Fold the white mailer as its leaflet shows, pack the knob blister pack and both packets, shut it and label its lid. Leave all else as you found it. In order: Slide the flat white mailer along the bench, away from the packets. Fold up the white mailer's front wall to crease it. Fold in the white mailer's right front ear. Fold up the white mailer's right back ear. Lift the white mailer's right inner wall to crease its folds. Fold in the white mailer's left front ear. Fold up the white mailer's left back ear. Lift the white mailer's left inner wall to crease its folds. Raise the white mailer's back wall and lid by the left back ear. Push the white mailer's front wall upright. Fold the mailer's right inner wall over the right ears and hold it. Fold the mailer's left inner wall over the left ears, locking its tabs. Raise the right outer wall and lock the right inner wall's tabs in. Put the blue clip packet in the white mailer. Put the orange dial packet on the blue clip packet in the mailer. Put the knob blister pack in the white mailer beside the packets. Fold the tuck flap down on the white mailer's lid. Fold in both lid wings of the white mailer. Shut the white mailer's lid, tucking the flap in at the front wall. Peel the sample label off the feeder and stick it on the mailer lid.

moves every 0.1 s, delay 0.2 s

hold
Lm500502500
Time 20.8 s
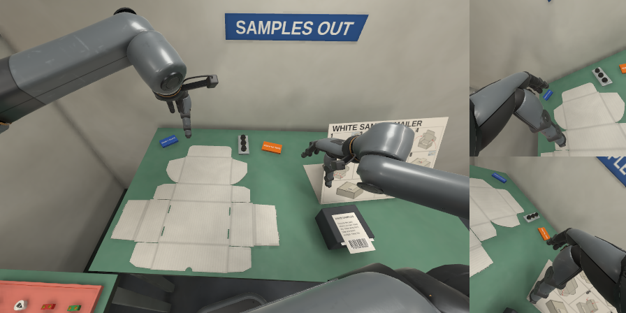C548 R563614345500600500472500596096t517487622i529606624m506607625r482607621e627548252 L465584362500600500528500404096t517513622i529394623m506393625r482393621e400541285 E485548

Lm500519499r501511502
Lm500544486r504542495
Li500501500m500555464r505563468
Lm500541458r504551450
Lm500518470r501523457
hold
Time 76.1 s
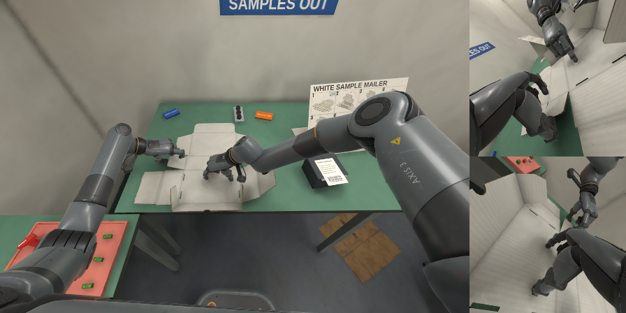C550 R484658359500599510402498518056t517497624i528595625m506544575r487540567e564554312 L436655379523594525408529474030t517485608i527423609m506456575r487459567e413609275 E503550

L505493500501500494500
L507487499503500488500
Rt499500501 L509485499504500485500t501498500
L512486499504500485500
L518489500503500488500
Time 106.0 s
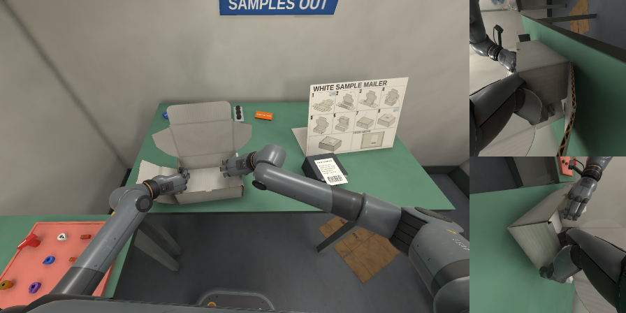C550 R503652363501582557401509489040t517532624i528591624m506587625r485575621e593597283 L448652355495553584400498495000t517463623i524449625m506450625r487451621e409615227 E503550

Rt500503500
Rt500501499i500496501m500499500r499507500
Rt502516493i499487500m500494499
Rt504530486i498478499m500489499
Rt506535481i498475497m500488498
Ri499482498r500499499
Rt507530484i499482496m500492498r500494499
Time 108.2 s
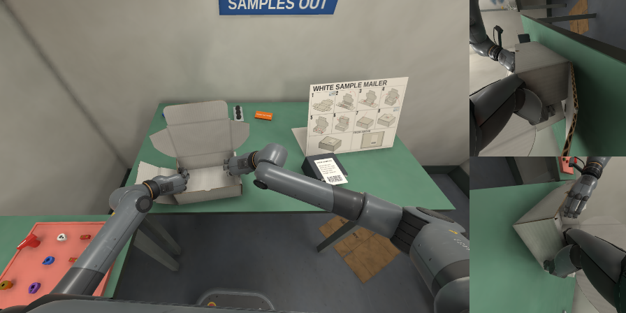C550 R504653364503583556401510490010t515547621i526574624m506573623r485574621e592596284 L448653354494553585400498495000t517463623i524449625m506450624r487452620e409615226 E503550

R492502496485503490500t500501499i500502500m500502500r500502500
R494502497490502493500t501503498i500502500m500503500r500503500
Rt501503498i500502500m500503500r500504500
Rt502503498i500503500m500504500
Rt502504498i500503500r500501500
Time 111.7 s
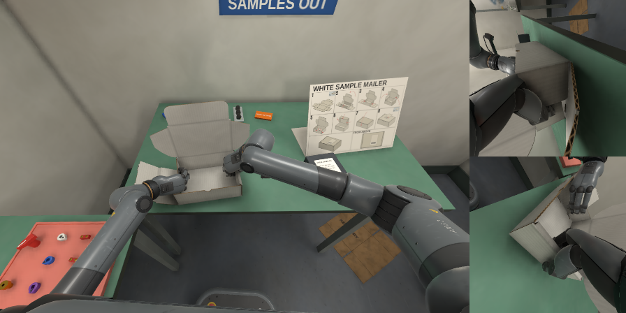C550 R504654363519591537403523492006t516544622i525566624m506567623r486567621e585592292 L448653354494553584400498495000t517463623i524449625m506450624r487452620e409615226 E503550

Rt506524488m500495499
Rt506525487i499490497
Rt506526486i499489496
R495501497504499503500m500494498
R496500498510497506500t506522489i499491497m500496498
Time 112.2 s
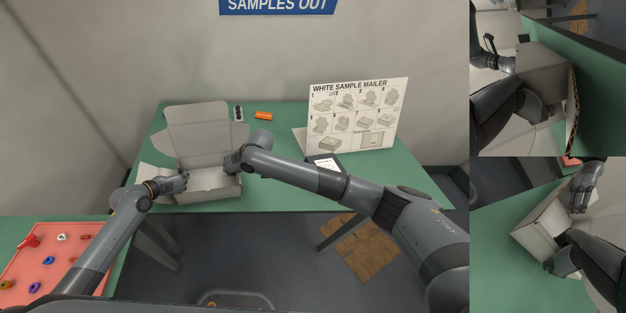C550 R504654363519591537403523492005t516544622i525565623m506566623r486566621e585592292 L448653354494553584400498495000t517463623i524449625m506450624r487452620e409615226 E503550

R496499498514495508500t506519492i500494499m500497499r500496499
R497499498515495509500t506516493i500495499
R497499498516495509500t505514494i500496499m500498499r500497499
R497499499516495509500t504513494i500497499r500499499
R497499500516496509500t503512495i500498499
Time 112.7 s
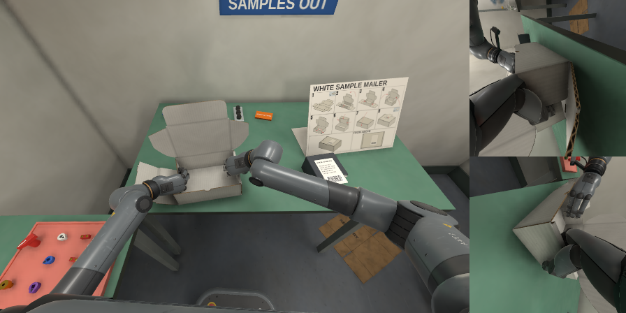C550 R504653363504581558401512490005t517544622i525565623m506566623r486565621e593597283 L448653354495553585400498495000t517463623i524449625m506451624r487452620e409615227 E503550

R499500500516496509500i500499500m500499500 L502511498
R499502500514496508500
R498505500512496506500t499512495
R498509500508497504500
R498515500505498502500t498511496i500499500m500500499r500500501
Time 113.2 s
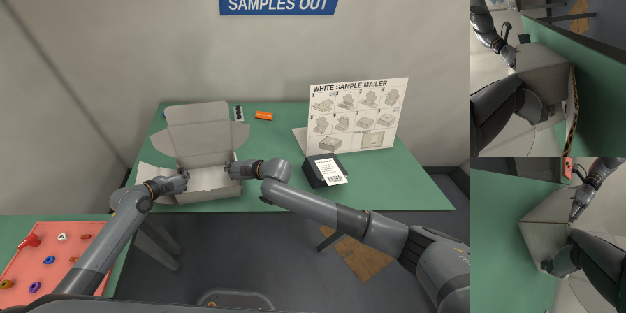C550 R503652364489565575401501485007t520542623i525566624m506566623r486565620e595603273 L448652354494552585400498495000t517464623i524449625m506451624r487452620e409615226 E503550

R498518500 L500512499
Rt499514494i500498499m500501500r500499500
hold
Rm500500501
Rt500514495
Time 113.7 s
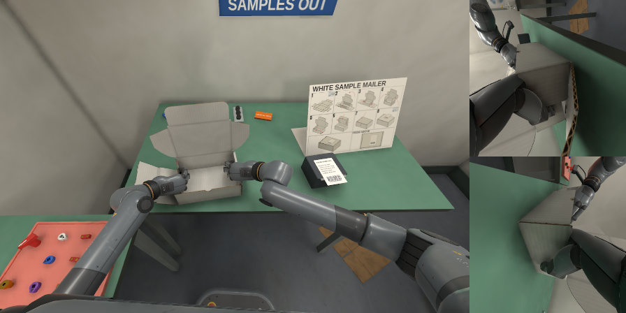C550 R503653365489565575401500485008t519541623i525565623m506566623r486564621e595603274 L448653355494553585400498494000t517464623i524449625m506451624r487452620e410616227 E503550

R500516500t500507498i500499500 L501511499
R500517500t501500500i500501500m500500499
R501519500t500499500m500501499r500501500
R501520500t500500499i500503500m500503499r500503500
R503520500t500501499i500503500m500504500r500504500
R504521501t501502499i500502500m500502500r500502500
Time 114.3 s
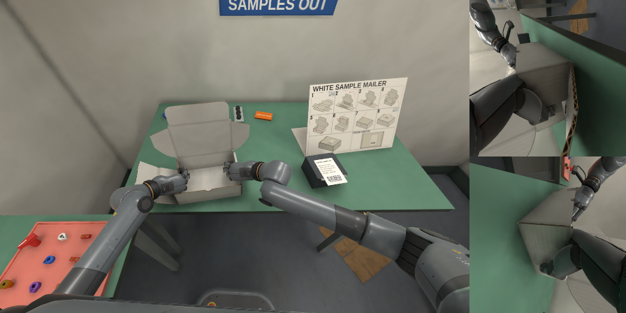C550 R502653365488565575401499484013t518536624i525565623m506566622r486565621e595603275 L448653355494553584400498494000t517463623i524449625m506451624r487452620e410616227 E503550

R504522501i500499500m500499500r500499500
Ri500497500m500497500r500499500
Rt502504499i500496500m500496500
R506521501t502505498i500496500m500496500
R505521501t502506498 Lt503476490i499516493
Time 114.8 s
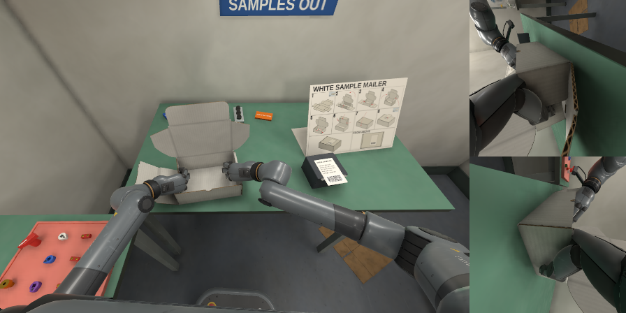C550 R502654365488566574401499484016t518533624i525565623m506566622r486566621e595603275 L448653355493553584400498494000t517463623i524449625m506451624r487452620e410616228 E503550

R505518501t502507498 L501509499t501488496i499508497m500503498r500501500
R505513501 L501506499t500501500i500499500m500499500r500499500
R505511501t502507498 L501503499
Rt502507498 L501500499t500501500i500499500m500498500r500498500
Rt501507498 L501487492501501499500t499501500i500498500m500498500r500498500
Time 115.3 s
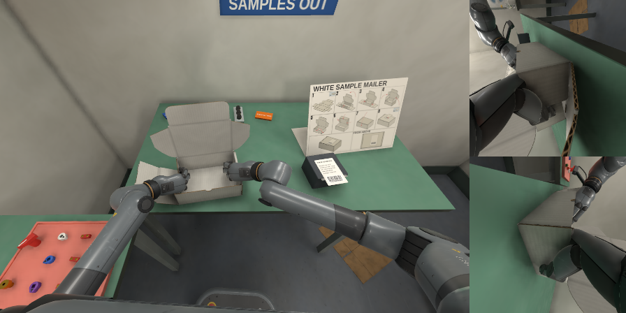C550 R502653364488566575401500484012t519535623i525562623m506564622r486566621e595603274 L448652354494553585400498494001t518465623i524447625m506449625r487451620e410615226 E503550

Rt501508498 L501470481493497498500t499503500i500497500m500497500r500496500e506501490
L500461475488494497500t499509500i501487500m500488500r499492500e509502490
L496461475485492496500t500513500i502484500m500486500r499487500e505501495
L491469479485493493500t500516500i502482499m500483500r499484501e498499501
Ri500499500 L486478482486494491500t500517500i502483499m500484500r498482501
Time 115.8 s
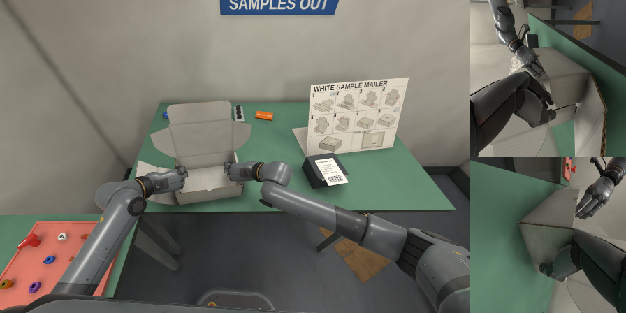C550 R503653364488564575401500484010t520537623i525563623m506564622r486566621e596603273 L448637345491565575401501487020t517474624i525436625m506438624r486442620e412615220 E503550

Rt500506499 L481487484487495488500t500518500i502483499m500482500r498481501
L476495486488495486500t500514500i501486500m500483500r499486501
L474499488489496485500t500507500r499486500
R503512500t500506498 L474499489489496485500t500501500
L474500489489496485500
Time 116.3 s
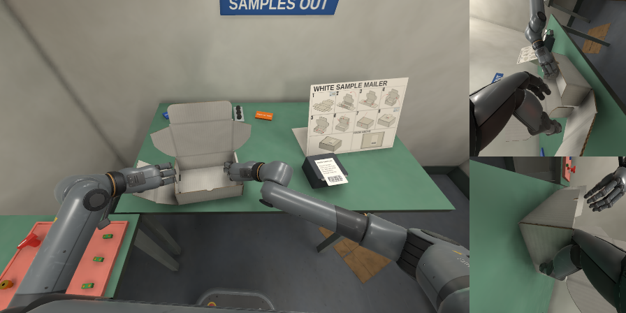C550 R503653364488564575401500484009t519537624i525562623m506564622r486566621e596603273 L438630335502582558405519476067t517496624i527412625m506413624r484416622e408611217 E503550

L474500488489497485500e498500505
Rt499506497i500499499 L474500488489497485500
L475500489489496485500
L476500489489496485500
Rt500505498i500498500 L476500489489497485500
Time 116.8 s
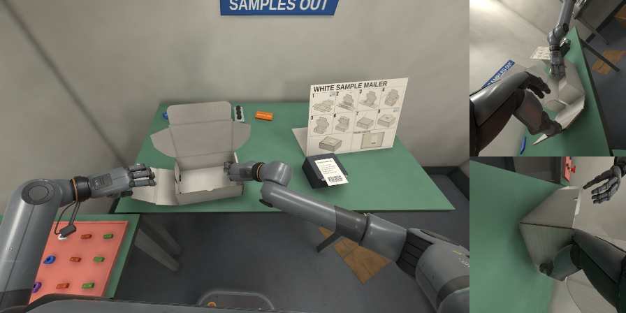C550 R503653365488565575401500484009t519537623i525562623m506564622r486566621e597603274 L424630328523588541415539464067t517495624i527412625m506411624r484411621e408610216 E503550

L475505494491497485500
L474511500494496486500
Rt500505499 L473520509498496488500
L473528518502496489500
L480534525504496491500
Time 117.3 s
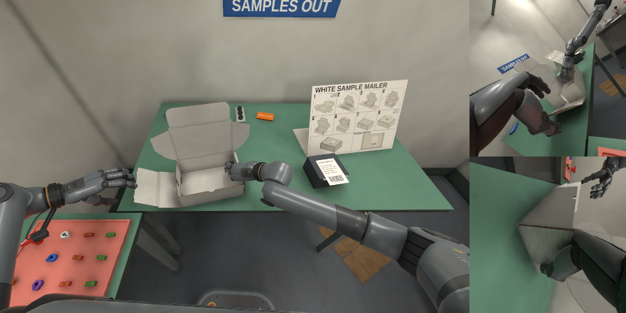C550 R506653367488564576401501484009t518537623i525562623m506564622r486566621e601602277 L413634328544584533431555453067t517495624i527412625m506411624r484411621e411611223 E503550

L491537528504496494500
Rt501504499 L508523524504499496500
L524501516504503496500
Rt501503499 L533486510503505496500
Ri500497499 L537482509503506495500
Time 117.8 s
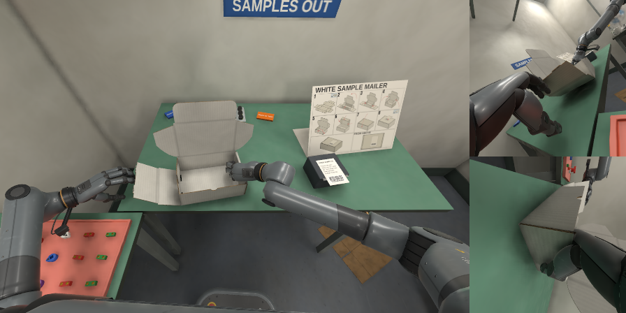C550 R506654366487564576401500484009t518538623i525563623m506564622r486566621e601602276 L411645340554574540440567456067t517495624i527412625m506411624r484411621e413616236 E503550

L538484511503508495500
Rt502503499 L538485512503510495500
L539489513502512497500
L540495513501513499500
L540500514500513501500
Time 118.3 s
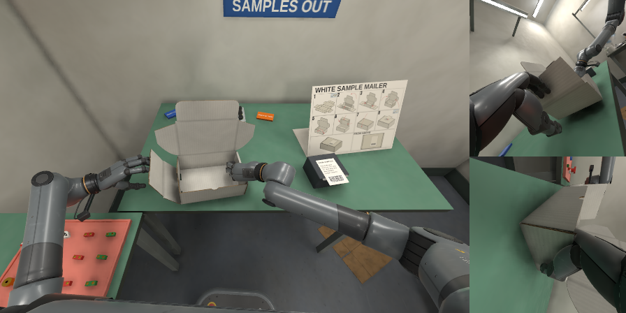C550 R506654367487563576401500483009t519537623i525563623m506564622r486566621e601602276 L431636345566567534440574470067t517495624i527412625m506411624r484411621e416618243 E503550

Rt501503499i500496499 L540503514499514502500
L536507514498513506500
L530512513497511510500
L524515510497508514500i500499500
L518517508497505516500
